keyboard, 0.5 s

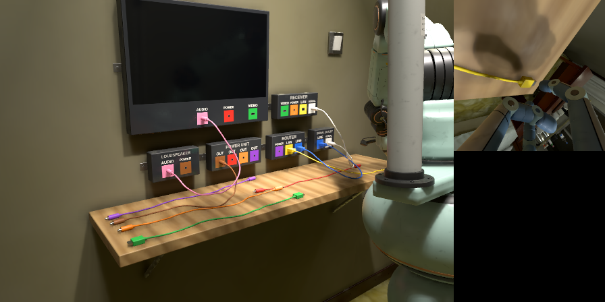R 670 330 1311, 52 78 35, 64 -63 44, 38, tips 0 28 102, 23 13 147, -23 13 147. Base. Camera 1171, 0 22 98, 100 1 0

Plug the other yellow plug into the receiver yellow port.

> a1 f8 x1
